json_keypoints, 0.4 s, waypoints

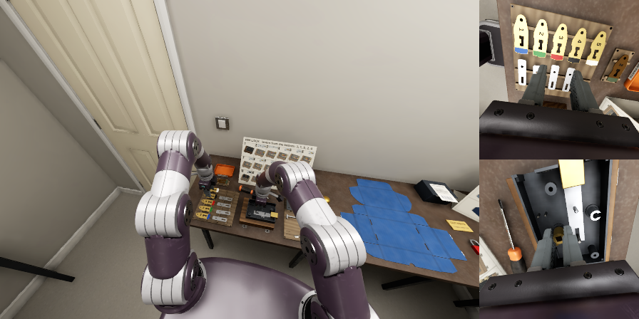R 468 7 966, 0 0 -100, -100 0 0, 16. L 459 278 1031, 0 0 -100, 100 2 0, 38. Base. Camera 23 20 1745, 69 15 -70, 22 -98 0
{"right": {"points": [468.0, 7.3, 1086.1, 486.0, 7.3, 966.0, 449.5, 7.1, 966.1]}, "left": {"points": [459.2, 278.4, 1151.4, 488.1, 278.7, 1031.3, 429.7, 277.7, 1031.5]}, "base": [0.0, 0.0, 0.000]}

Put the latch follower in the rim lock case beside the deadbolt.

{"right": {"points": [467.6, 6.3, 1083.6, 481.5, 6.0, 963.7, 454.2, 6.4, 963.6]}, "left": {"points": [459.4, 278.4, 1151.3, 488.2, 278.6, 1031.2, 429.9, 277.7, 1031.4]}}
